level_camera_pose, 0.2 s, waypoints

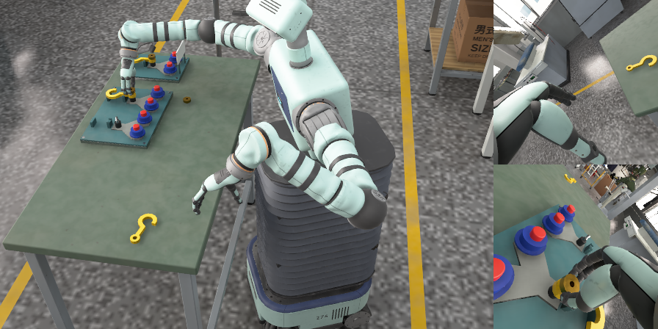R -452 1153 1732, 0 100 0, -25 0 -97, 22, tips 11 22 104, 18 58 105, 4 56 105. L -87 934 919, 0 100 0, 98 0 22, 81, tips 13 10 103, 18 -89 104, 3 -89 105. Base. Camera 2022, -1 66 75, 100 2 0
R387788683500600500475500403022t500500500i500500500m500500500 L478733480500600500598500522081t500500500i500500500m500500500 B500500500

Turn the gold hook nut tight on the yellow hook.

R387788683500600500437500422006t503512497i499493498m500497499
